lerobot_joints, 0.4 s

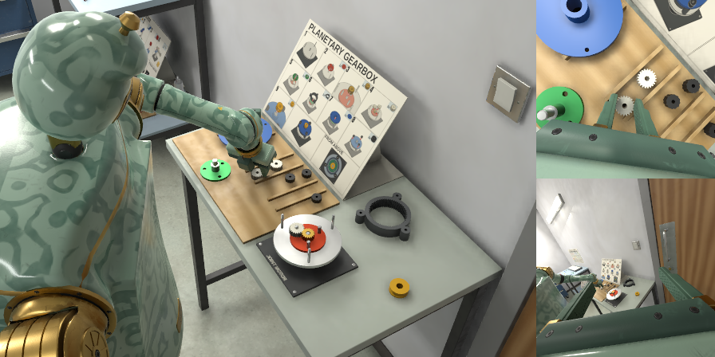R joints 21 60 22 107 -73 87 -64, 414 -332 1318, 39 92 -7, 92 -39 -6, 110. L joints -22 61 1 106 55 -81 -76, 313 542 833, 18 34 -92, 86 -51 -2, 29. Torso joints 397. Base. Camera 256 -589 1867, 5 73 -69, 100 -7 0
{"right_j1.pos": 20.7, "right_j2.pos": 59.7, "right_j3.pos": 22.4, "right_j4.pos": 107.0, "right_j5.pos": -72.6, "right_j6.pos": 86.7, "right_j7.pos": -63.7, "right_grip.pos": 100, "left_j1.pos": -21.7, "left_j2.pos": 60.7, "left_j3.pos": 0.6, "left_j4.pos": 105.6, "left_j5.pos": 55.2, "left_j6.pos": -81.0, "left_j7.pos": -75.6, "left_grip.pos": 27, "t1.pos": 396.6, "forward.pos": 0.0, "left.pos": 0.0, "turn_left.pos": 0.0}

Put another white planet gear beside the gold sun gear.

{"right_j1.pos": 20.9, "right_j2.pos": 59.8, "right_j3.pos": 22.4, "right_j4.pos": 107.0, "right_j5.pos": -72.6, "right_j6.pos": 86.7, "right_j7.pos": -63.6, "right_grip.pos": 100, "left_j1.pos": -27.5, "left_j2.pos": 66.6, "left_j3.pos": 5.0, "left_j4.pos": 116.8, "left_j5.pos": 58.4, "left_j6.pos": -79.8, "left_j7.pos": -84.6, "left_grip.pos": 16, "t1.pos": 395.8, "forward.pos": 0.0, "left.pos": 0.1, "turn_left.pos": 0.0}
